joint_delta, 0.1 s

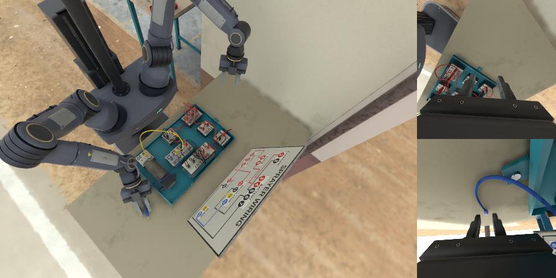R joints 15 38 8 127 -144 50 -35, 498 -301 28, 69 -33 -65, 43 90 0, 26. L joints -19 4 -37 105 -6 62 -72, 390 330 197, 12 -17 -98, 81 58 0, 50. Torso joints 470. Base. Camera 689 -186 946, -22 31 -93, 73 68 5

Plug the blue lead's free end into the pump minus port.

R508496495483505450477500 B500500500
